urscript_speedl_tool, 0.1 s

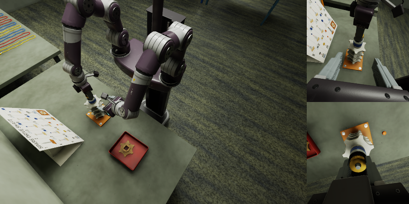R -356 737 489, 0 100 0, -72 0 70, 37. L -224 668 390, -66 57 49, 59 0 81, 72. Base. Camera 1001, 4 85 52, 100 -4 0

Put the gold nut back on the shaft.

speedl(in_tool([-0.004, -0.001, 0.000, 0.01, -0.01, 2.03]), a=5) # right
rq_move(252) # right
speedl(in_tool([0.000, 0.000, 0.000, 0.00, 0.00, 0.00]), a=5) # left
rq_move(61) # left
set_base([0.000, 0.000, 0.00])
